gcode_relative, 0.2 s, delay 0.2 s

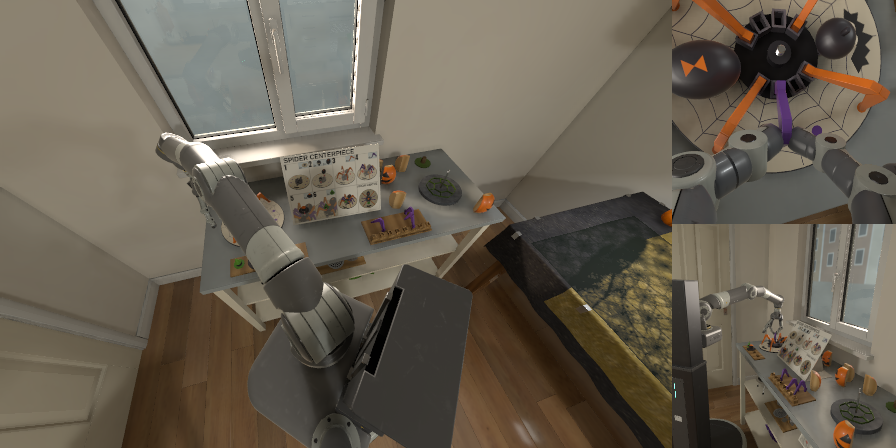R 676 -271 108, -35 -4 -93, -44 89 13, 1, tips 0 -12 175, 30 98 175, 0 12 178, -30 95 176. Base. Head -63 53. Camera -26 90 829, 27 -54 -80, -89 -45 0

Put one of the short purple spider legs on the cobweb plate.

G91 G1 X0.1 Y0.0 Z-5.0 A0.0 B0.0 C0.0 S0.0
